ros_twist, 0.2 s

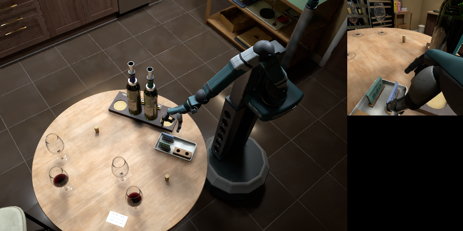R -65 -597 102, 36 -49 -80, -81 -59 0, 49, tips 15 3 125, 15 90 125, 6 44 74. Base. Camera 669 -1099 1451, -48 34 -81, 53 85 4

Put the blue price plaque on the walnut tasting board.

twist: {linear: {x: 0.019, y: -0.022, z: -0.061}, angular: {x: 0.00, y: -0.01, z: 0.05}}
gripper: {position: 0.049}
thumb: {thumb_x: 0.000, thumb_y: 0.000, thumb_z: 0.000}
index: {index_x: 0.000, index_y: 0.000, index_z: 0.000}
middle: {middle_x: 0.000, middle_y: 0.000, middle_z: 0.000}
cmd_vel: {linear: {x: 0.000, y: 0.000}, angular: {z: 0.00}}
